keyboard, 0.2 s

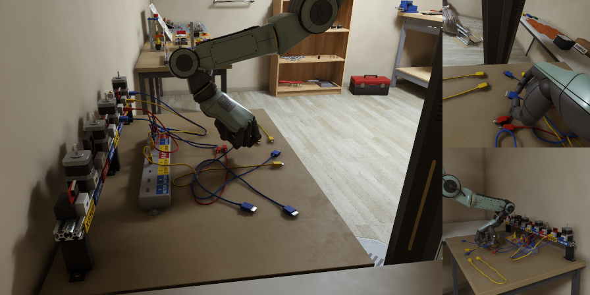R 44 403 856, 10 96 26, 84 5 -53, 4, tips 22 39 128, 25 71 131, 8 54 76, -13 51 68. Base. Camera 434, 0 43 90, 100 1 0

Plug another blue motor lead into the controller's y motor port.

> a18 r19 s22 k5 e4 j6 x4
